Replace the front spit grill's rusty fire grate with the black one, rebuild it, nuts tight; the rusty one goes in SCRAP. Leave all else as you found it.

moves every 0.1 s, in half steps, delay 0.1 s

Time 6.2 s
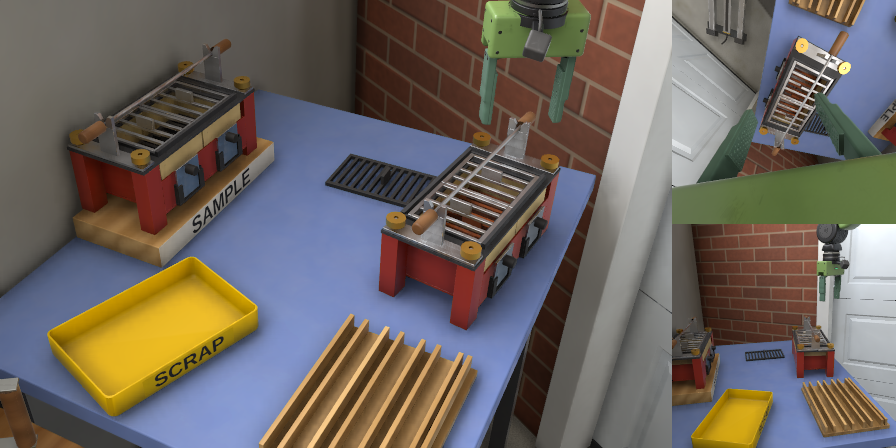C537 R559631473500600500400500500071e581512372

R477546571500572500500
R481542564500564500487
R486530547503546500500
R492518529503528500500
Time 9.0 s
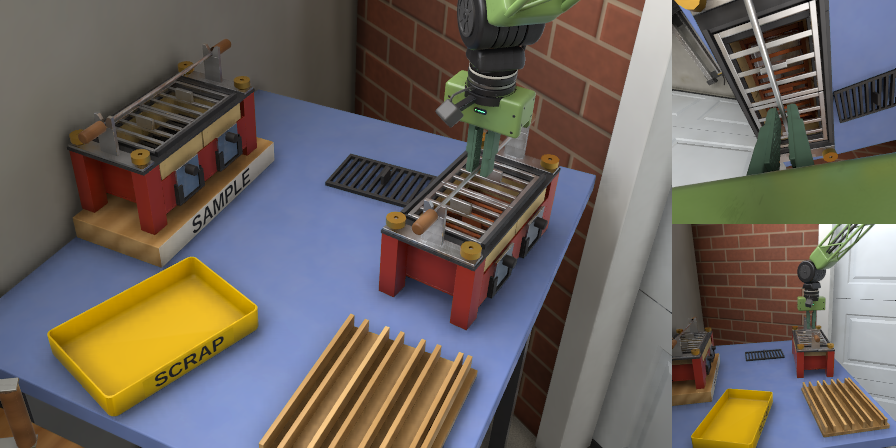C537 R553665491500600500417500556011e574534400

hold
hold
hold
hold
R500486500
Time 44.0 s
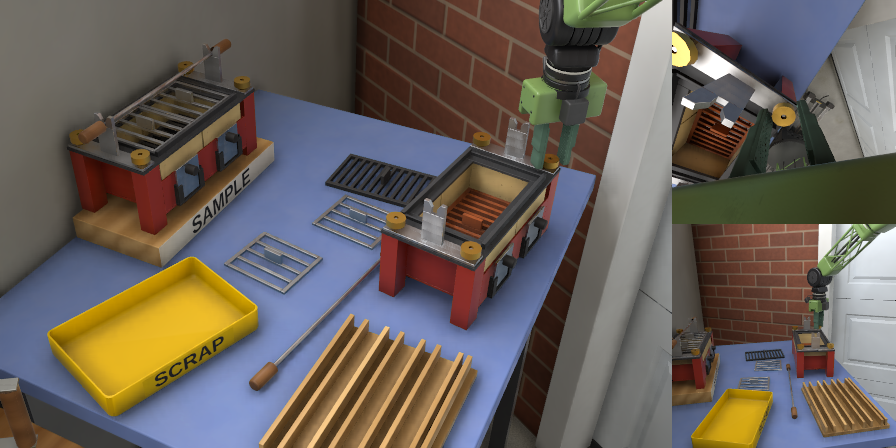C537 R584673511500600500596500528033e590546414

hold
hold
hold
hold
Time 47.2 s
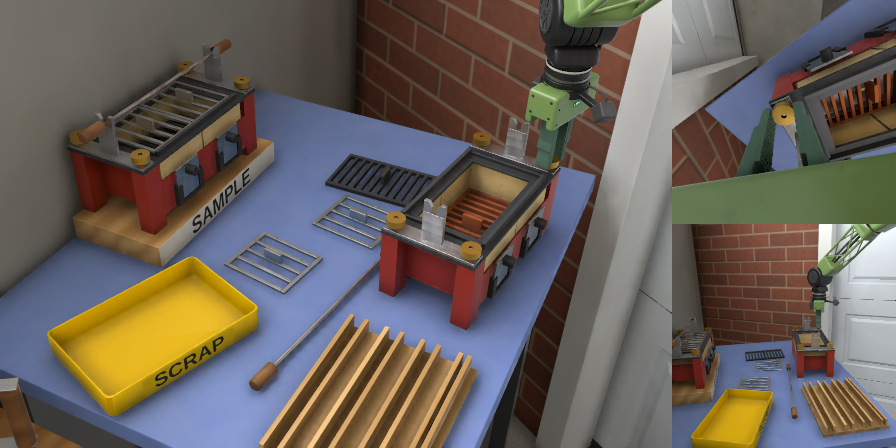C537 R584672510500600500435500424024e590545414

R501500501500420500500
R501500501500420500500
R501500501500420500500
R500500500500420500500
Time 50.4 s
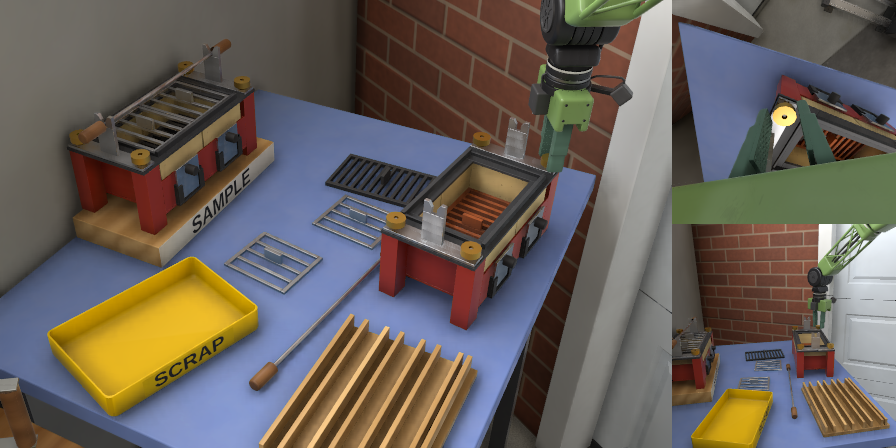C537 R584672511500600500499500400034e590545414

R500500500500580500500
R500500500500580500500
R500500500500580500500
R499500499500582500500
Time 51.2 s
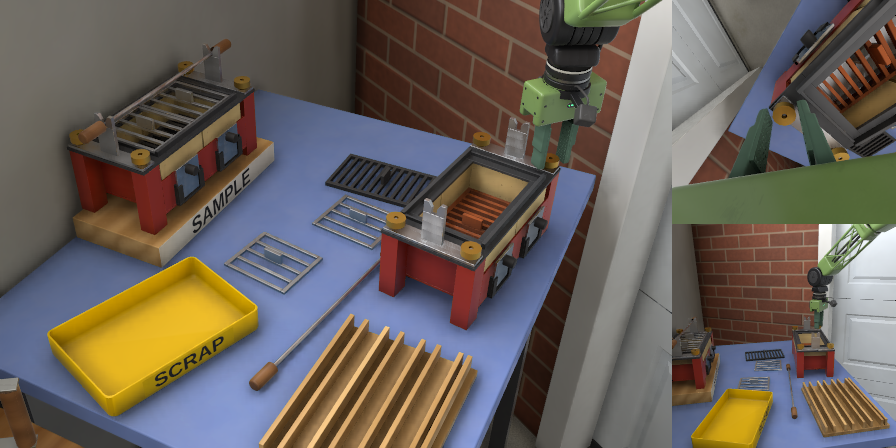C537 R584672510500600500408500461034e590545414

R500500500500580500500
R500500500500580500500
R500500500500580500500
R500500500500580500500
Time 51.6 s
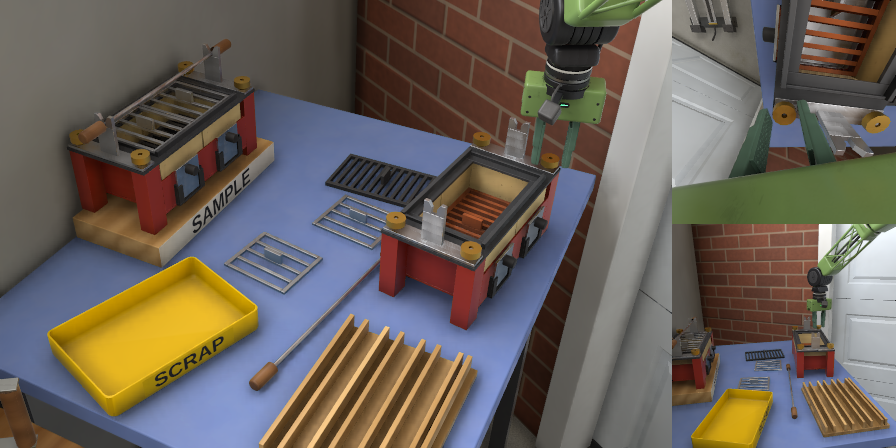C537 R584672511500600500402500522034e590545414

R500500500500580500500
R500500500500582500500
R500500500500582500500
R500500500500580500500
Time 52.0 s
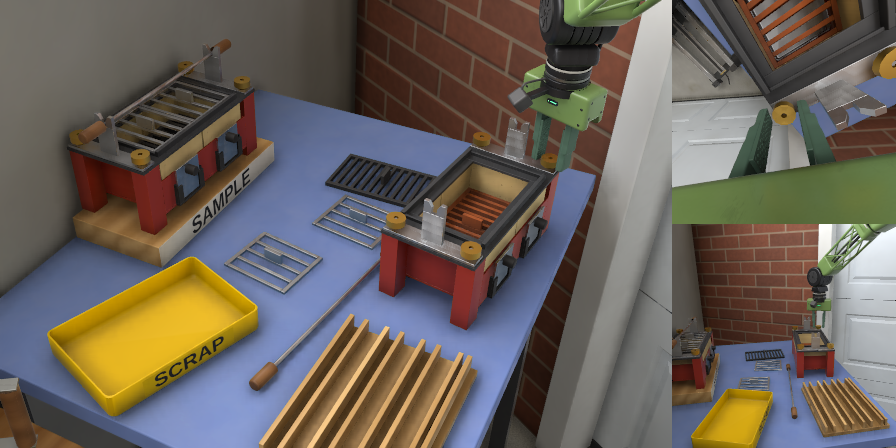C537 R584672510500600500440500580034e590546414

R500500500500580500500
R500500500500580500500
R500500500500580500500
R500500500500580500500
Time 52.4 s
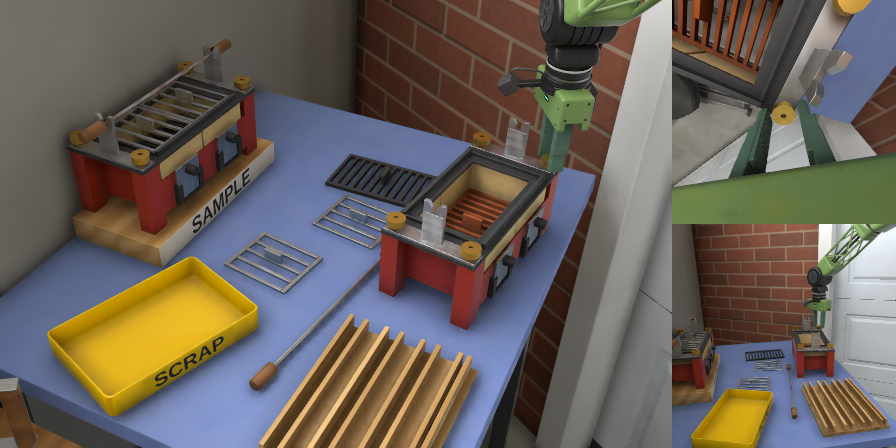C537 R584672510500600500497500600034e590546414

R500500500501580499500
R500500500501580499500
R500500500500580500500
R500500500500582500500
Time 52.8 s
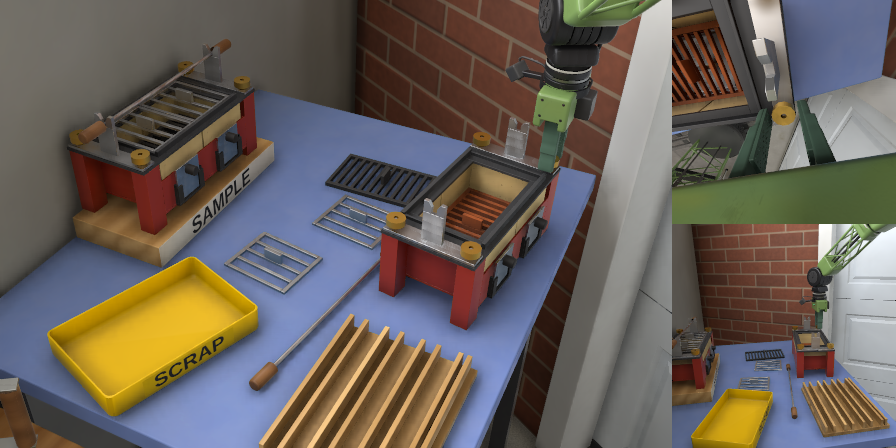C537 R584672510500600500555500584034e590546414

R500502500500582500500
R500500500501580501500
R500500500500566500500
R500500500500536500500
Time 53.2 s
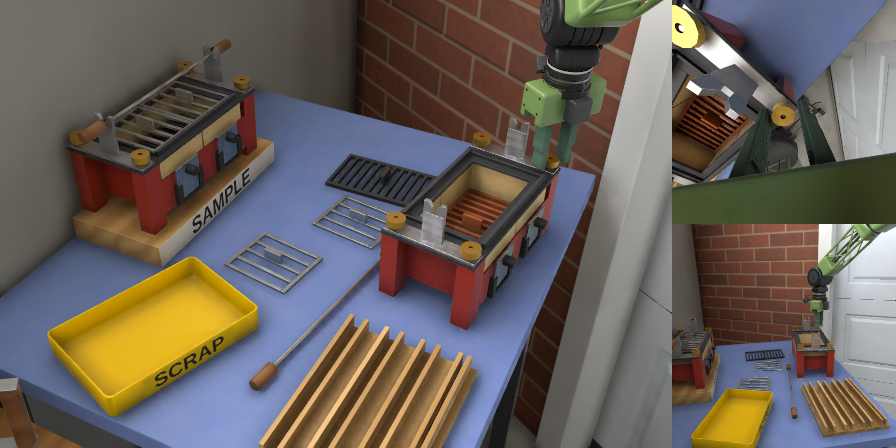C537 R584672511500600500593500537034e590546414

hold
hold
R500498500500500500466
hold
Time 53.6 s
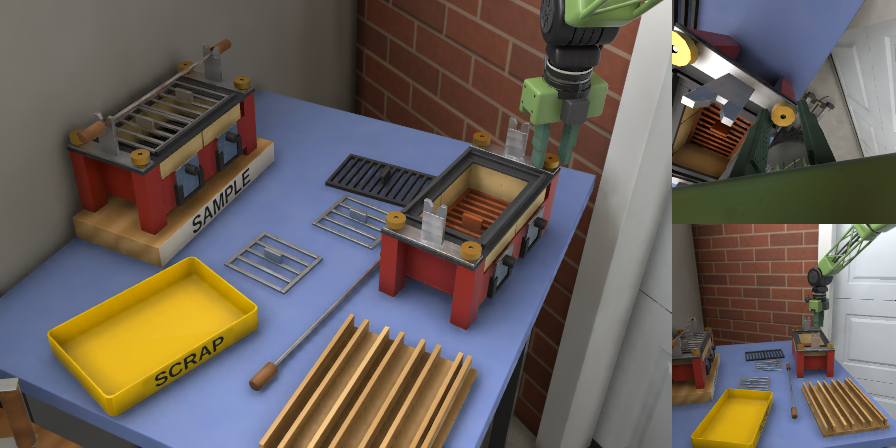C537 R584672511500600500596500528034e590546414

R500500500
hold
hold
hold
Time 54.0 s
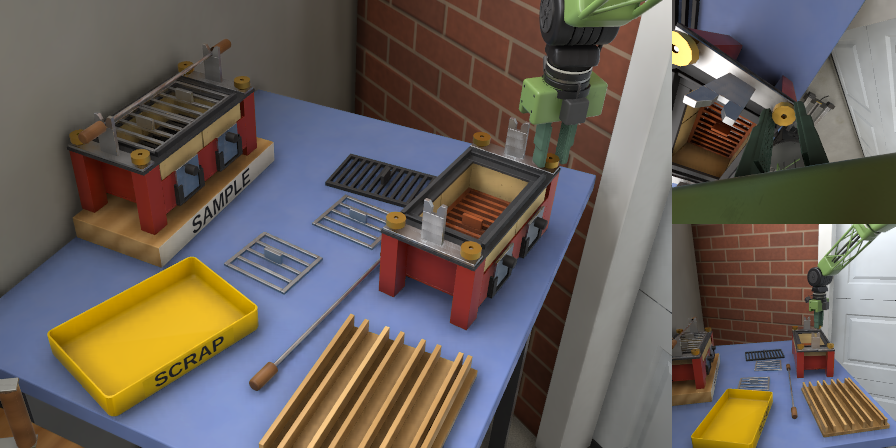C537 R584672510500600500596500528026e590546414

R500500500500486500500
R500500500500454500500
R500500500500430500500
R501500501500420500500
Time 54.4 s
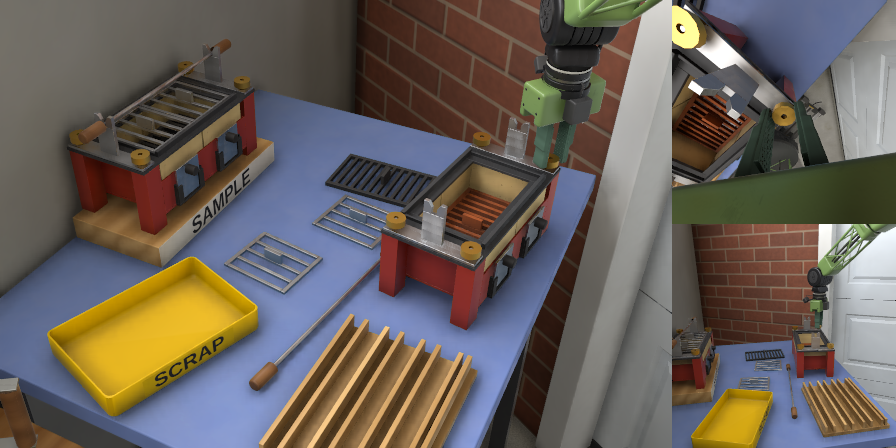C537 R584672510500600500590500543026e590546414

R501500501500420500500
R501500501500420500500
R500500500500420500500
R501500501500420500500
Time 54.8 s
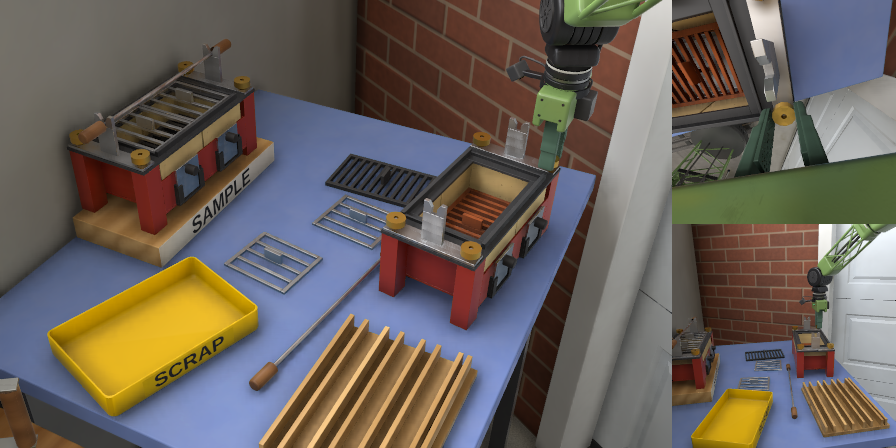C537 R584672510500600500550500587026e590546414

R501500501500418500500
R501500501500418500500
R501500501500420500500
R501500501500420500500
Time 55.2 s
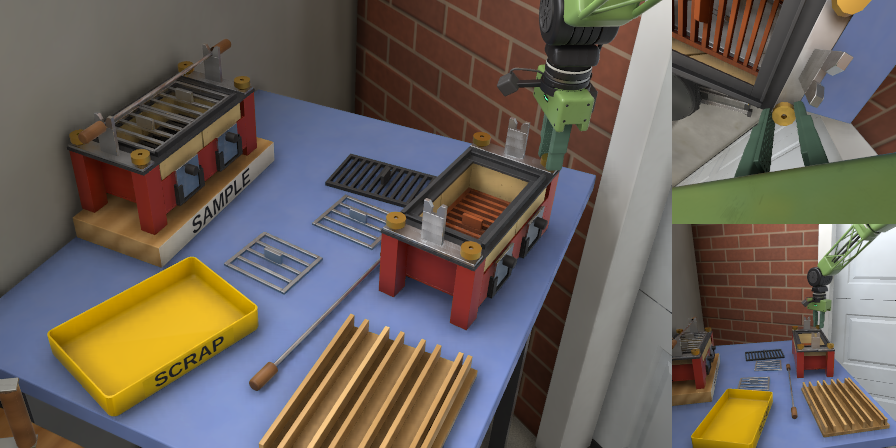C537 R584672510500600500490500599026e590546414

R501500501500420500500
R501500501500420500500
R501500501500420500500
R501500501500420500500
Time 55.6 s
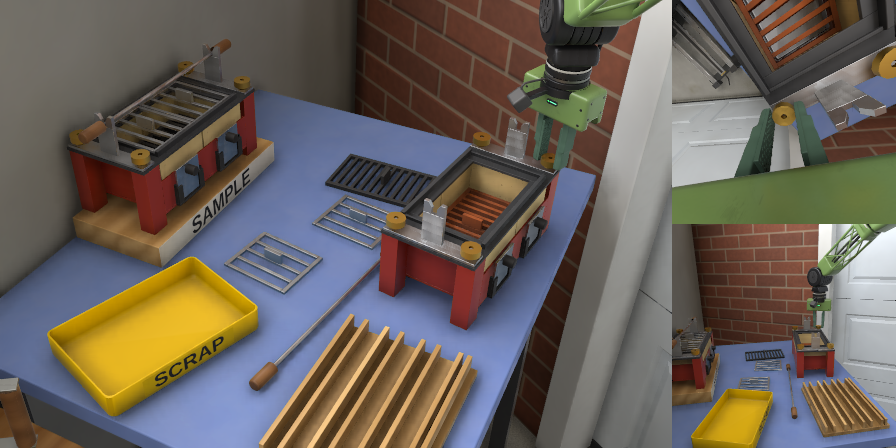C537 R584672510500600500434500575026e590546414

R501500501500418500500
R501500501500418500500
R501500501500420500500
R501500501500420500500
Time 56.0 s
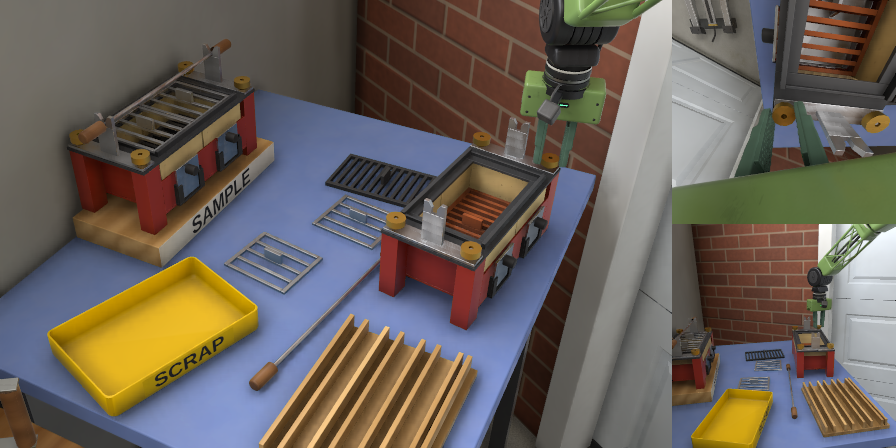C537 R584672510500600500403500523026e590545414

R501500501500420500500
R501500501500420500500
R501500501500420500500
R501500501500420500500
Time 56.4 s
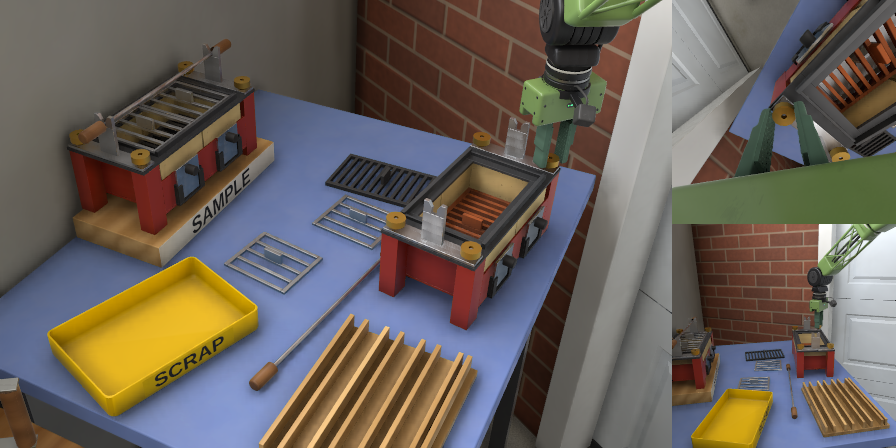C537 R584672510500600500407500462026e590545414

R501500501500418500500
R501500501500418500500
R500500500500420500500
R500500500500420500500
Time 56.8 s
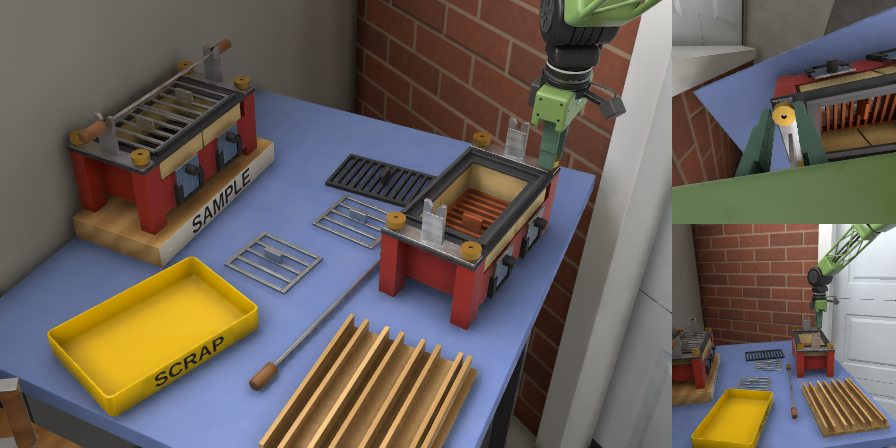C537 R584672510500600500453500412026e590545414

R501500501500420500500
R501500501500420500500
R501500501500420500500
R500500500500420500500
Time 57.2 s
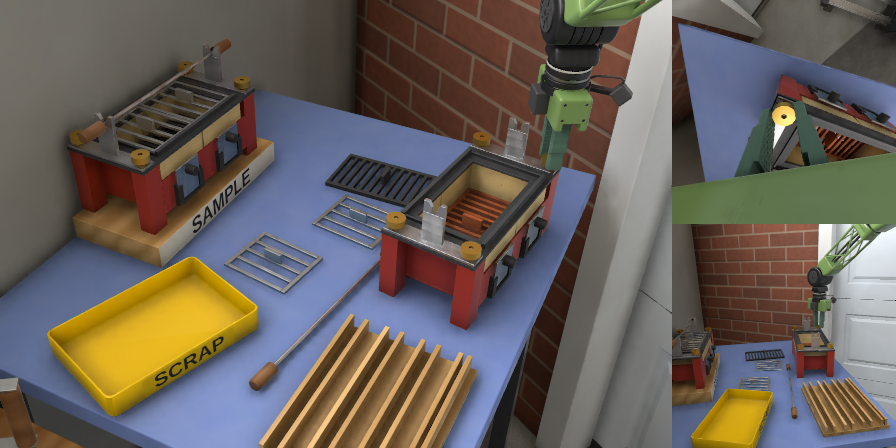C537 R584672510500600500505500400026e590545414

R500500500500420500500
R500500500500418500500
R501500501500418500500
R501500501500420500500
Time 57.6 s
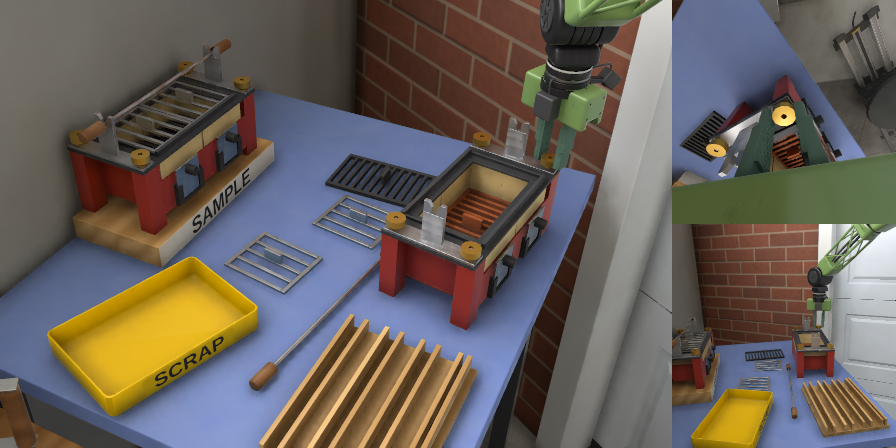C537 R584672510500600500568500427026e590545414

R500500500500420500500
R500500500500420500500
R500500500500438500500
R501500501500470500500
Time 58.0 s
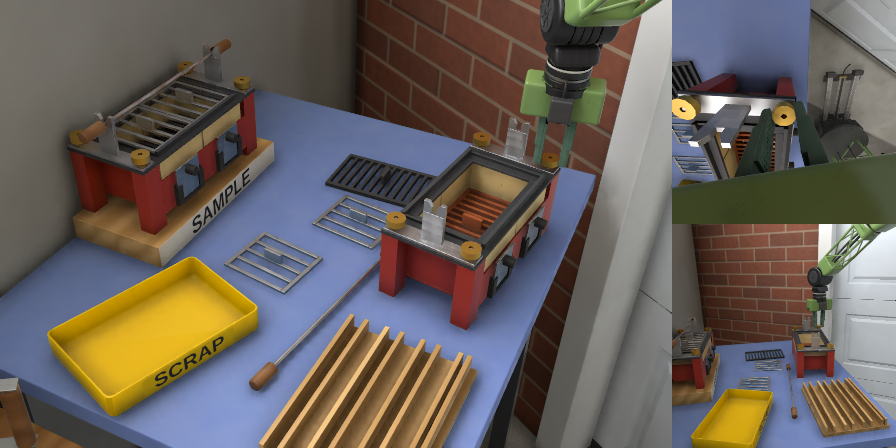C537 R584672510500600500597500478026e590545414

hold
hold
R500500500500502500510
R500500500500502500507
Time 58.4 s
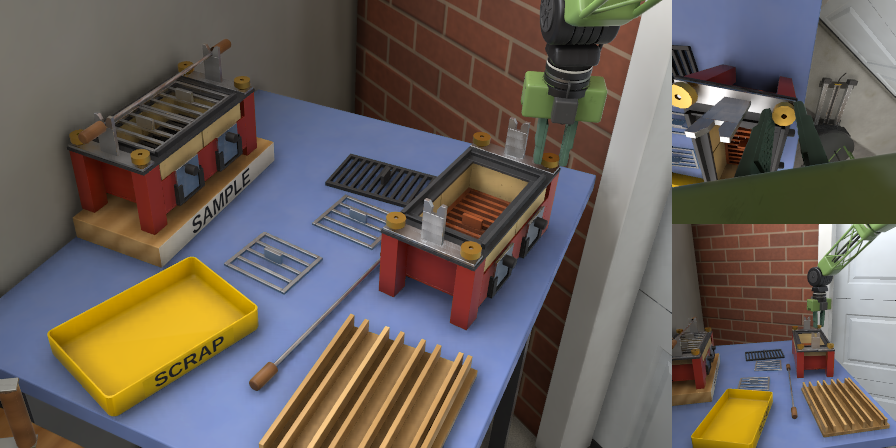C537 R584672510500600500599500485026e590545414

hold
hold
R500500500500506500500
R500500500500534500500
